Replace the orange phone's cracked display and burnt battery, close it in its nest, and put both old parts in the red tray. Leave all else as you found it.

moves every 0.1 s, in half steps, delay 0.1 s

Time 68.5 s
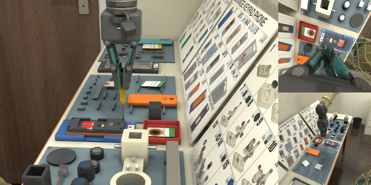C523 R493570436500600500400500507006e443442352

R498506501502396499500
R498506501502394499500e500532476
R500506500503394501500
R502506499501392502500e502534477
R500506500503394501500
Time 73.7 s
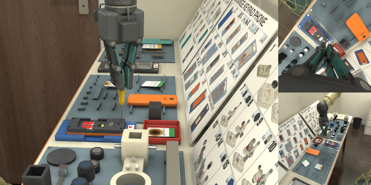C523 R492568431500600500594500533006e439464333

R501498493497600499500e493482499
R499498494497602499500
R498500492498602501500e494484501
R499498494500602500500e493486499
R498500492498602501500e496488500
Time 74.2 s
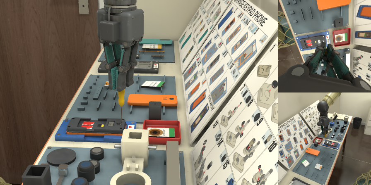C523 R492567428500600500581500441006e438459334

R498500492498602501500e495482504
R499498494498602501500e496480506
R499498494498602501500e496480506
R499500494497602499500e497480508
R499502494498600501500
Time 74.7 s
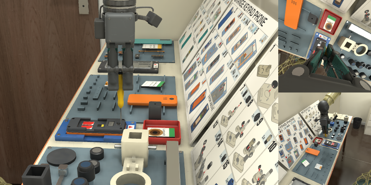C523 R492568426500600500497500400006e437455335

R498500496498600501500e498480510
R498500496498602501500
R498500496497602499500e499478512
R498500496497602499500
R499502498500602500500e499476516
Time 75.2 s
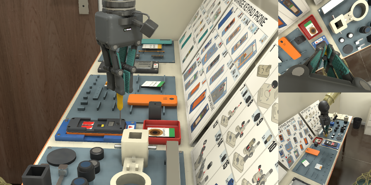C523 R492568425500600499416500446006e436449338

R500502500500602500500e501478517
R500502500498592501500
R500498500498554501500e501484513
hold
R499500498500502500500
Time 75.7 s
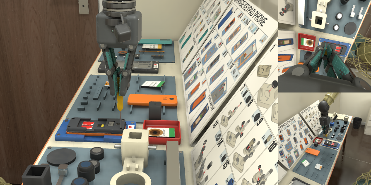C523 R492568425500600500401500516006e437443343

hold
hold
hold
hold
hold
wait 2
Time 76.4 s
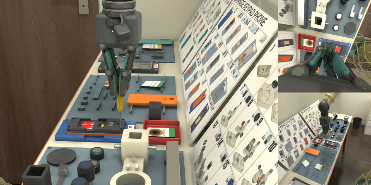C523 R492568424500600500401500516006e436443343

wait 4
R501500506
R501500511
R502500508
R500502504
R499504503
R501508502
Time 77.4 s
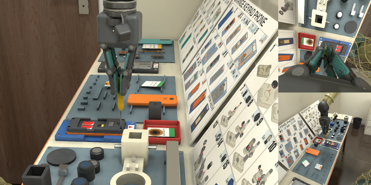C523 R492569426500600500401500516006e437443344

R501508502
R500506500
R498506501
hold
hold
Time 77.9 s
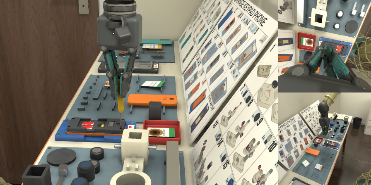C523 R492570426500600500401500516006e438443345

hold
hold
R500506500502456499500e500520485
R500506500502412499500e499534474
R500506500503396501500
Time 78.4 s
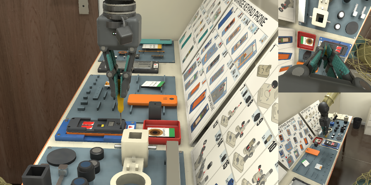C523 R492570426500600499400500503006e438444344

R502506499503394501500e498530477
R500506500502396499500
R500506500502398499500e500528480
R500506500502398499500
R502506499503398501500e499528483
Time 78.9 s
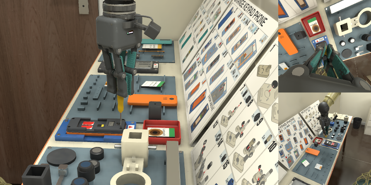C523 R492570426500600499442500419006e438451338

R501506502502400499500
R501506502502400499500e500526485
R501506502502398499500
R500506500504398500500e497524484
R500506500504398498500e497524484
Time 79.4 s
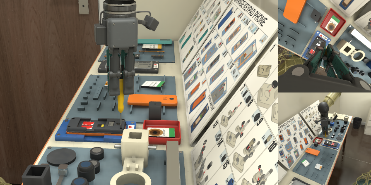C523 R492570426500600499533499406006e438457335

R501506502502400499500e500526487
R501506502503400501500
R501506502503398501500e497516488
R498506501504398498500
R498506501504398498500e497520488
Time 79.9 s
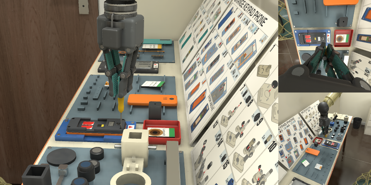C523 R492570426499600499596500472006e437461332

R501506502503400501500
R501506502503400501500e500520491
R498506501502398499500
R498506501504398498500e498520490
R500506500503398501500
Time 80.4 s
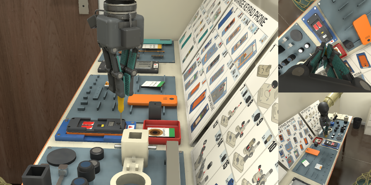C523 R492570426500600499578500563006e437465331

R500506500503398501500e498518492
R500506500503400501500
R500504500502400499500e498518492
R500506500502400499500
R500506500503398501500e499514494
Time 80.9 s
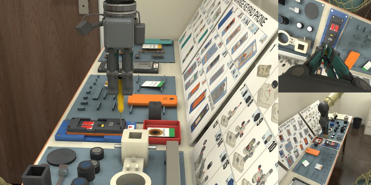C523 R492570426500600500494500600006e437468329

R500504500503398501500
R498504501502414499500e500514496
R498504501502454499500
R500504500500486500500
hold
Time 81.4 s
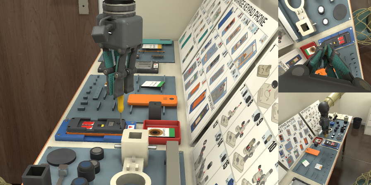C523 R492570426500600500426501567006e437471328

hold
R500500500
R500494500500508500500
R500494500500542500500
R499496503500580500500e499492503
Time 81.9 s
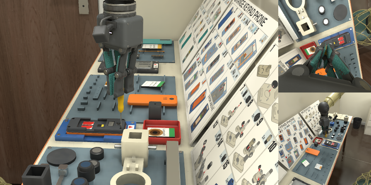C523 R492570426500600500427500568006e437470328

R499498503498596501500
R500498500498600501500e503494505
R500498500498600501500
R500500500498600501500e500490504
R501500502497598499500
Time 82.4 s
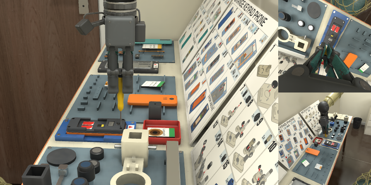C523 R492569426499600500505500600006e437468329

R499500503497600499500e499488503
R499498503498600501500
R500500500500600500500e500490504
R500498500497600499500e500490504
R500500500498600501500
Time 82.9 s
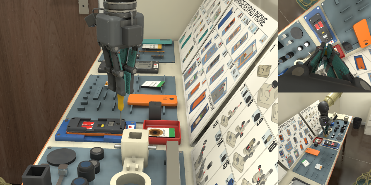C523 R492569426500600500584500554006e437464330

R501500502498600501500e501484506
R501498502498600501500
R500498500498600501500e501486506
R500500500498600501500
R498500501497600499500e502486508
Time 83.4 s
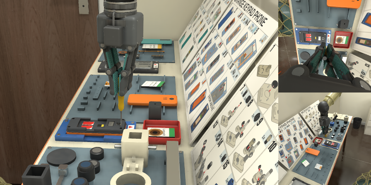C523 R492569426500600500593500462006e437460332

R501498502497598499500
R500500500498600501500e500482509
R500498500500600500500
R498500501500600500500e500484509
R498498501498600501500
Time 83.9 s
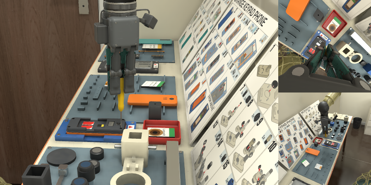C523 R492569426500600500523500403006e437455335

R498500501498600501500e502480514
R501500502498600501500e501482513
R500498500498600501500e500478515
R500498500498602501500e499474518
R498500501498604501500e500474520
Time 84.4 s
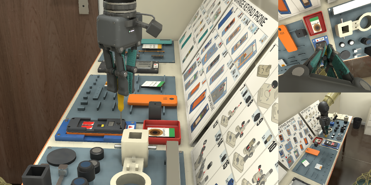C523 R492569426500600500434500425006e437449339

R500500500497604499500e501472522
R501498502497604499500e502470523
R498500501498588501500
R498500501500546500500
R498502501
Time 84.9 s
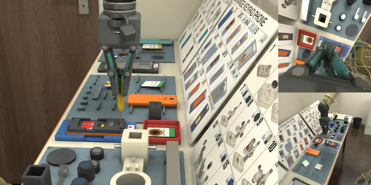C523 R492569426500600500401500510006e438442345

R500506500500502500500
R500508500
hold
hold
R500506500
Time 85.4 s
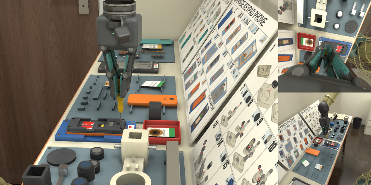C523 R492570426500600500401500516006e438441346

hold
hold
hold
hold
R500506500502456499500e501522484
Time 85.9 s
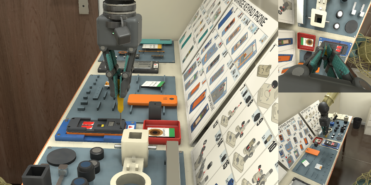C523 R492570426500600500401500516006e438441346

R500506500502410499500e501534473
R500506500502394499500e501536473
R500506500503394501500
R501506502503396501500e499532478
R501506502502396499500
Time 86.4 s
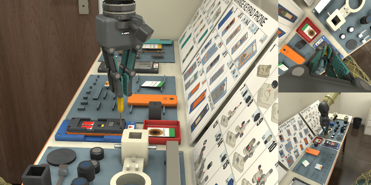C523 R492570426500600500415500447006e438447341

R500506500502398499500e500530480
R500506500503398501500
R500506500503398501500e499526483
R501506502502398499500e499528483
R501506502502398499500
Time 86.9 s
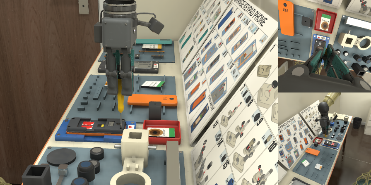C523 R492570426500600500495500400006e438454337

R500506500503398501500e500524485
R501506502503398501500
R500506500502398499500e498522486
R500506500504398498500
R500506500503400501500e499522487
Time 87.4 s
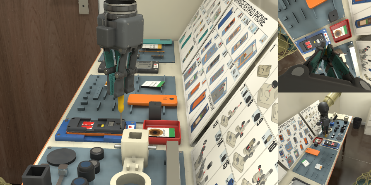C523 R492570426500600499579500439006e437459334

R501506502502398499500
R501506502502398499500e500520491
R501506502502398499500
R500506500502398499500e500522491
R500506500502398499500
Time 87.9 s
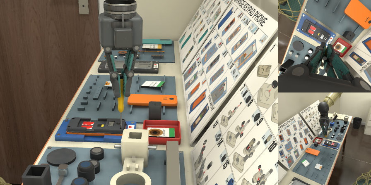C523 R492570426500600499596500529006e437463332

R500506500503398501500e497516488
R500506500503398501500
R498506501502398499500e498518492
R498506501502398499500
R500506500503398501500e498516492
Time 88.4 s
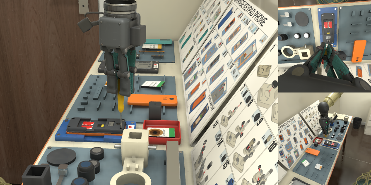C523 R492570426500600499531501595006e437467330

R500506500503398501500
R500506500503398501500e498514492
R500506500502398499500e498516492
R500506500502414499500
R500506500502454499500
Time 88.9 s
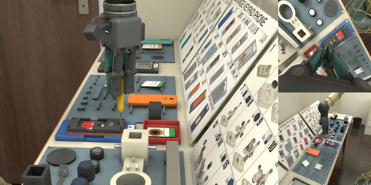C523 R492570426500600500440500580006e437469328

R500506500500486500500
hold
hold
hold
R500500500
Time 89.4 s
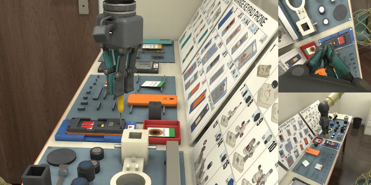C523 R492570426500600500426500567006e437470328

R500494500500506500500e498504496
R501494502500542500500e499500498
R499496503500580500500
R499498503498596501500e499488503
R500500500498598501500
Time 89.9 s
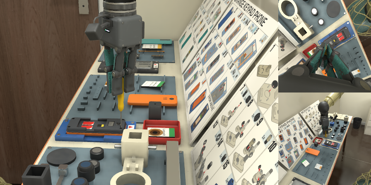C523 R492569426500600500450500587006e436469328

R500500500498600501500e500490504
R501498502498600501500e502492504
R501500502498600501500
R501500502497600499500e501486506
R498500501497600499500
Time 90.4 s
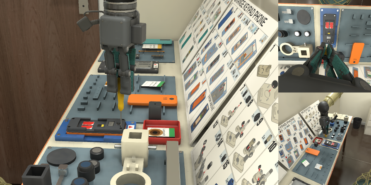C523 R492569426500600500542500591006e437466330

R500498500498600501500e500488504
R500498500498600501500
R500500500498600501500e501488506
R501498502498598501500
R500498500498598501500e501486506
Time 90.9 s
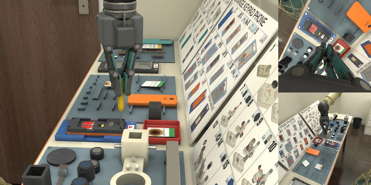C523 R492569426500600500598500518006e437462331

R498500501497600499500
R498500501497602499500e502486508
R501498502498600501500
R500500500500600500500e500484509
R500500500500600500500
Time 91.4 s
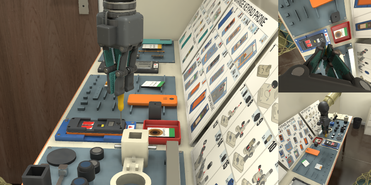C523 R492569426500600500572500431006e437457334

R498500501498600501500e501482511
R501498502498600501500
R500498500498600501500e500478513
R500498500498600501500e499478512
R498500501497602499500e500476515
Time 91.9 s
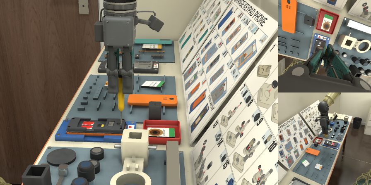C523 R492569426500600500485500401006e437452337

R498500501497604499500e501476517
R499500503498604501500
R500498500500604500500e501472522
R500498500500604500500e500474520
R498498501498604501500e500472524
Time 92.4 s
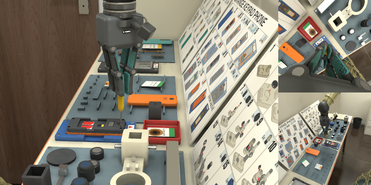C523 R492569426500600500409500458006e437444343

R500500500498584501500
R501502502500544500500
R500502500
R500506500
R500508500
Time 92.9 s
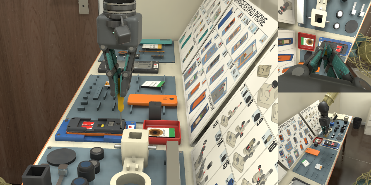C523 R492570426500600500401500516006e438440347

R499506503
hold
hold
hold
R500506500500456500500e502524481
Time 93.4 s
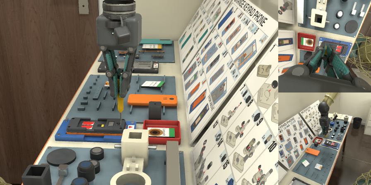C523 R492570426500600500401500516006e438439348

R500506500502410499500
R500506500503396501500e499536470
R500506500503394501500
R500506500503394501500e500534476
R501506502502394499500e500536476
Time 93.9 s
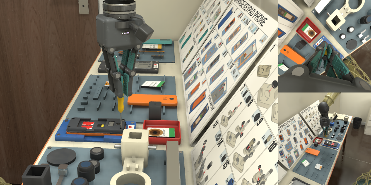C523 R492570426500600500415500447006e438446342

R500506500502394499500
R500506500503396501500e500530480
R500506500503398501500
R500506500502398499500e500524485
R500506500502398499500e501530484
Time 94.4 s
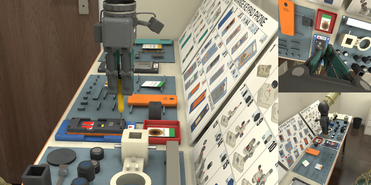C523 R492570426500600500497500400006e437453337

R500506500502398499500
R500506500502398499500e499520489
R500506500502398499500e499522489
R500506500502398499500e499522489
R500506500502398499500e499522489
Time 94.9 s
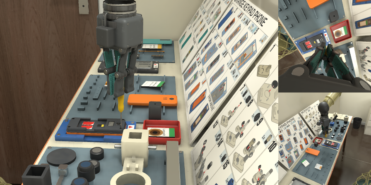C523 R492570426500600500580500440006e437458334

R500506500502398499500e500520491
R500506500502398499500e500520491
R501506502502398499500e500518491
R501506502502398499500e501520493
R500506500502398499500
